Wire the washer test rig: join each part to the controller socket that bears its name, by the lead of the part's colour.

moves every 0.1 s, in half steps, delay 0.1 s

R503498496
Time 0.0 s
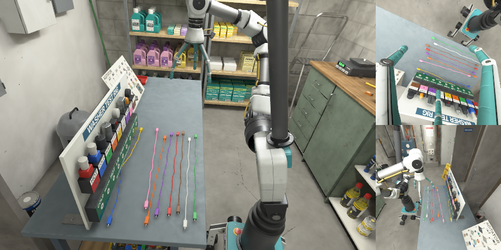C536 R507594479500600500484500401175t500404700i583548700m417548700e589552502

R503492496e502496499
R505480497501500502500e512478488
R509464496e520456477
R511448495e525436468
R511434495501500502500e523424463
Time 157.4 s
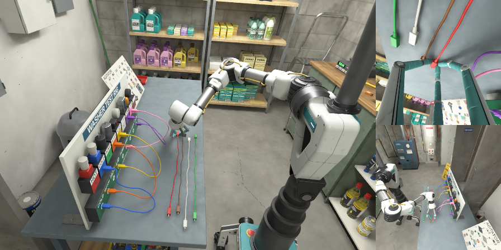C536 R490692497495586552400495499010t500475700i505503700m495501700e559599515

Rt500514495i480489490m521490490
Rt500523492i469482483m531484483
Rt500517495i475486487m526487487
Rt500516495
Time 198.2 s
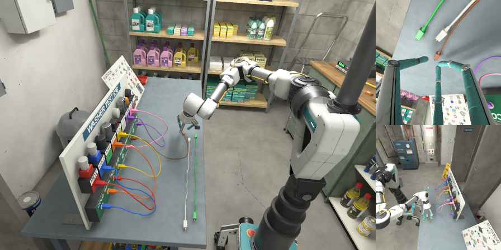C536 R499685499485586549403495478019t500463699i505502700m494503700e574599525

R503540496t500504500
R503532496500500500500t500504500i497499499m503499499
R501520497t500504500
R501510497t500504500
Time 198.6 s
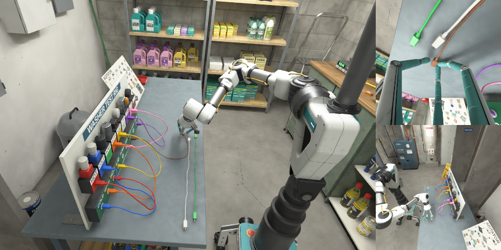C536 R499691499485586549402495479015t500468699i505502700m495502700e573602524

Rt500504500
Rt500504500
Rt500504500
Rt500504500
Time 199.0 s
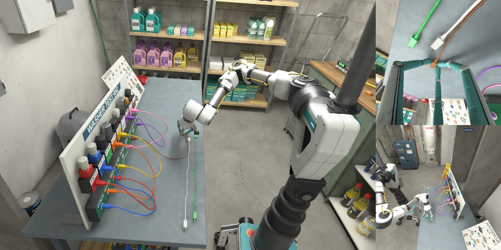C536 R499692499485586549402495479012t500473699i504501700m495502700e573602524

Rt500504500
Rt500500501
Rt500509497i487493494m515493493
Rt500519493i475486486m527486486
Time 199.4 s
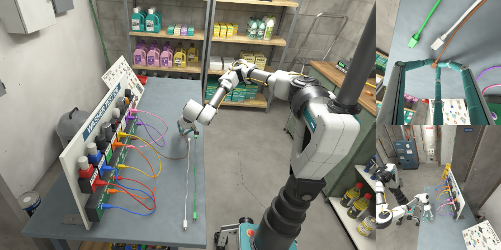C536 R499692499485586549402495479010t500476700i504502700m495502700e573602524

Rt500524491i468483481m533482481
Rt500526490i464480478m537480478
R499494498t500527490i463480477m538479477
R497480499500496500500
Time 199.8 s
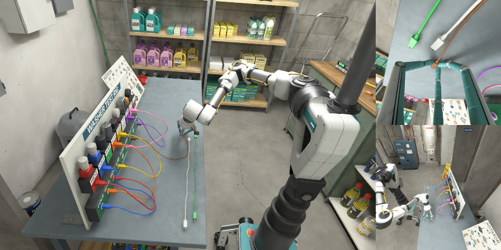C536 R499692499485586549402495479005t500480698i503501699m496501699e573602524

R493464499500492500500
R483444497500478500500
R472432497502466499500
R461428496502454499500e522464514
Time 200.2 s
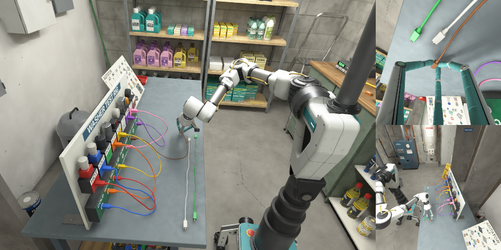C536 R497687499482586548404495472005t500480698i503501699m496501699e574601524

R454428495502450499500
R447430496502448499500
R445432495502448499500
R442434494502446499500
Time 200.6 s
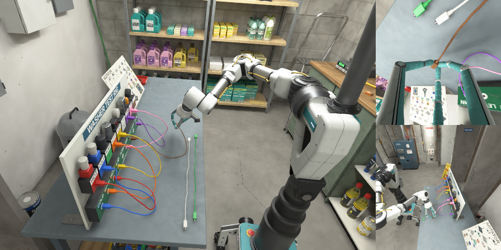C536 R489676498470586542415496447005t500480698i503501699m496501699e577595527

R440434495502446499500
R438434494502446499500
R438434496502448499500
R438434496503446501500
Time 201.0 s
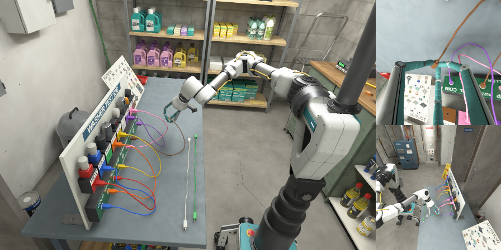C536 R478666497460586532434497425005t500480698i503501699m496501699e580591528

R438436496503446501500e508472503
R436436495503446501500
R435438493502446499500
R433440494502446499500
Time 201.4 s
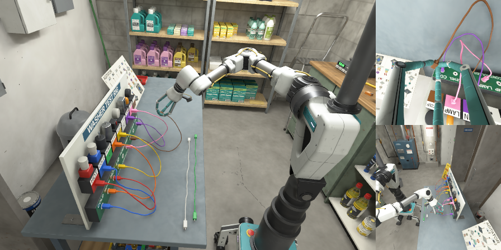C536 R468657496452585520459498409005t500480698i503501699m496501699e581587528

R431440494502448499500
R429446495502448499500
R425450495503452501500
R429464495501462502500
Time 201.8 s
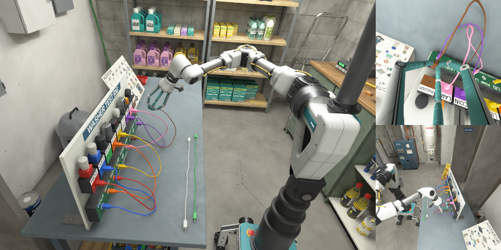C536 R456648494449586507486499401005t500480698i503501699m496501699e578583527

R437476496501476502500
R456486496
hold
hold
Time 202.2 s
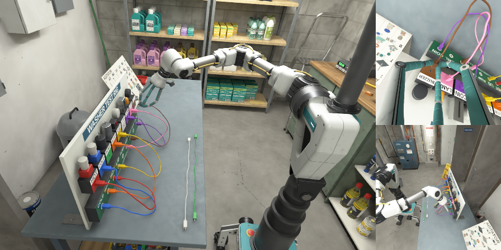C536 R446645494448586500500500400005t500480698i503501699m496501699e572582524

hold
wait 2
R496496495500504500500e490490493
R489496494501508497500e482494489
R483496492e478494486
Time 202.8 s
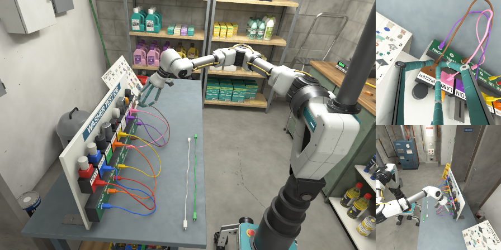C536 R446645493448585500500500400005t500480698i503501699m496501699e571581523

R484498494
R483496497
R486496498
hold
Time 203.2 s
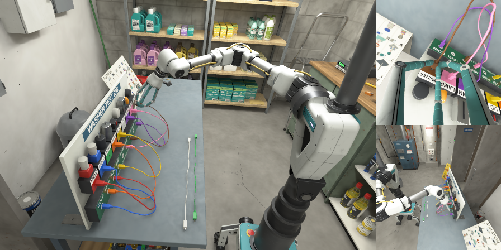C536 R443645493449586502497500400005t500480698i503501699m496501699e567580521

hold
Rt500530488i458477472m542477472
Rt500534486i454475468m546474468
Rt500538483i450472463m550472463
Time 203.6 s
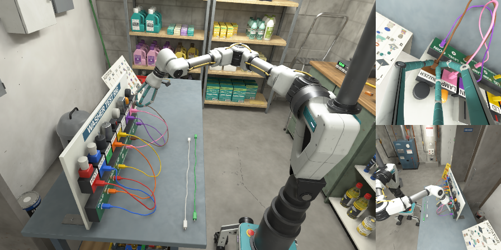C536 R442645493449586502496500400005t500480697i503501699m497501699e566580520

hold
R495496498
R477498498
R460498499m549471463
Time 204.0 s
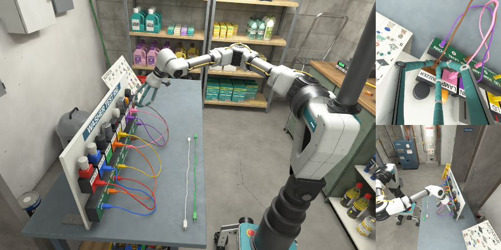C536 R442645493449586502496500400004t500482697i503501699m497502699e566580520

R461498496
R470496496
R489500496
R503498496
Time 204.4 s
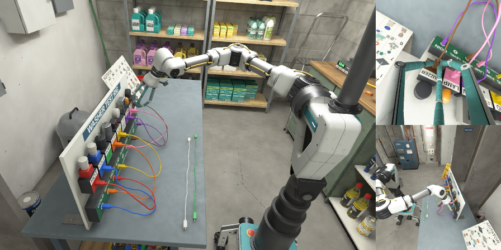C536 R439644494450587502496500400006t500483696i507501700m501503698e563580518

R505498496
hold
Ri447472462
hold
